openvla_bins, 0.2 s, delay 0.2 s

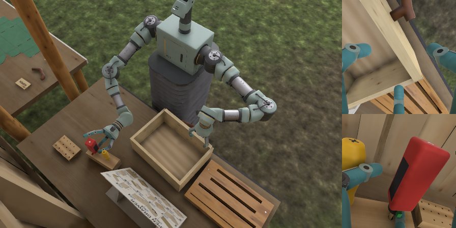R -404 180 1308, -61 67 -43, -79 -46 40, 123, tips 0 -36 145, 78 46 143, -70 43 147. L 165 126 1326, -2 51 86, 68 -62 39, 89, tips 0 53 146, 45 -27 146, -45 -26 146. Base. Camera 2141, 2 -52 -86

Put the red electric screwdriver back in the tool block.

129 126 130 128 128 128 221 128 128 128 128 128 128 128 128 128 124 129 119 128 128 128 160 128 128 128 128 128 128 128 128 128 128 128 128
